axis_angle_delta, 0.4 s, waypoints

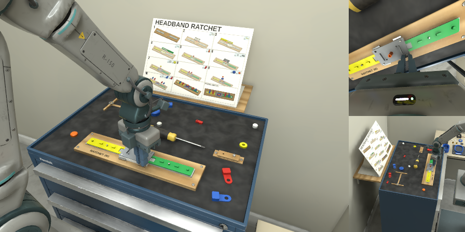R 380 -69 37, 0 -1 -100, -27 -96 0, 7. Base. Camera -39 -368 538, 74 35 -57, 43 -90 0

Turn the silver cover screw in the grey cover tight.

position: 0.0 -0.2 0.0; rotation: 0.01 0.00 1.00 12.1; gripper: 2.2
base: 0.0 0.0 0.0
